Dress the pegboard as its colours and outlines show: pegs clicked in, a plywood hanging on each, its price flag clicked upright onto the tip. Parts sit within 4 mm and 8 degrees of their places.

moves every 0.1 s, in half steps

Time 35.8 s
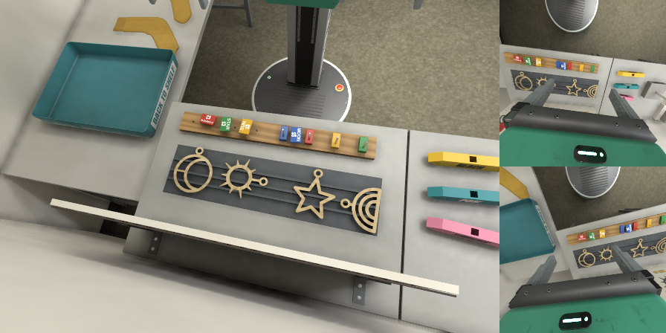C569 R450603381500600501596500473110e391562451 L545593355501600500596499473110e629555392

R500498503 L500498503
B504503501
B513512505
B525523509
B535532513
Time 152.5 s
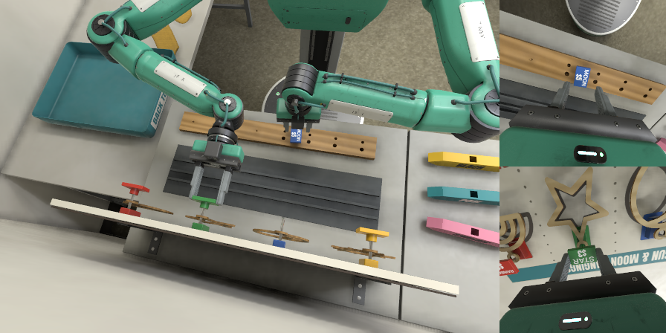C569 R458640281479500402598500479051e396625389 L512685343500600500599500489050e602635322

L498548507
R501498501 L501544504
L501538501
L501532501
L501516501e500504500
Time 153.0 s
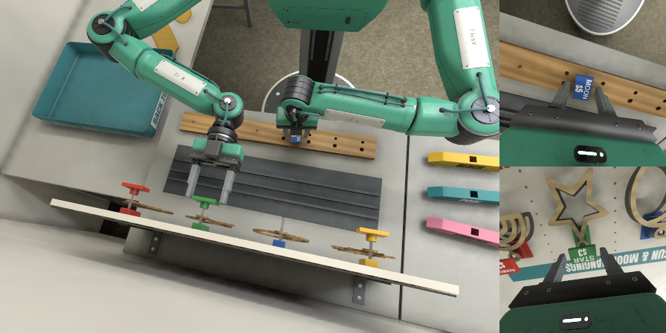C569 R458640281479500402598500479067e396625389 L511698344500600500599500489050e602642323

hold
L501498501
hold
L501498501500500500460
L501498501500500500460
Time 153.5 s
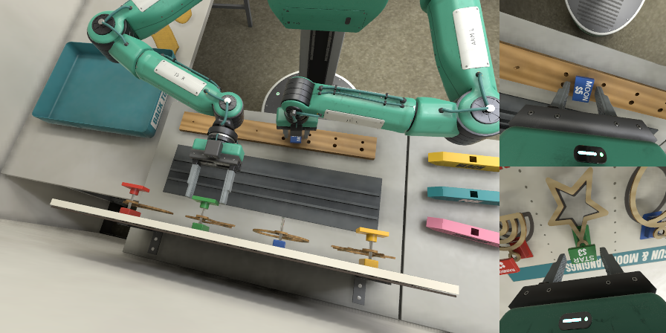C569 R458640281479500402598500479067e396626389 L511699344500600500599500489043e602642323

L501498501500500500460
L501498501500500500490
L501498501500500500490
L501498501500500500490
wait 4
R509498524e496498504 L503476500499504501500
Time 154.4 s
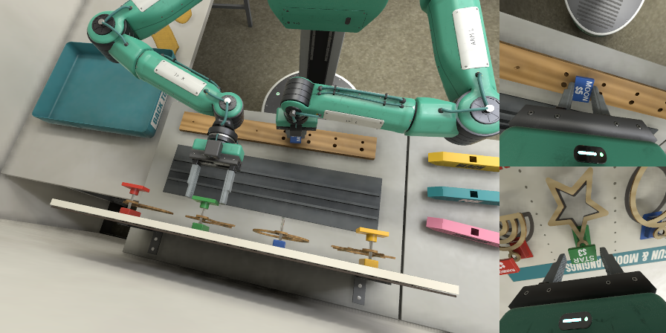C569 R459640282479500402598500479067e396626389 L511698344500600500599500488033e601642323

R513498550e490498512 L501454499494506503500
R517498574e485500519 L500450494486514502500
R520498587500500500513e485502522 L499460490480522502500
R519498583e485502519 L498464483474526502500
R518500573e491502514 L498466480472528502500
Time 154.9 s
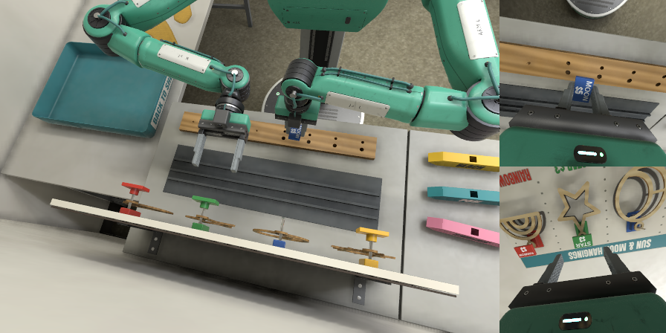C569 R463640301479500402598500479080e392625395 L511687341497599484596498471033e601633322

R513500553 L498468480473528500500
R511498536 L497466479472528499500
R506498519 L495462474470528497500
L494462473472526496500
L496462471472526496500
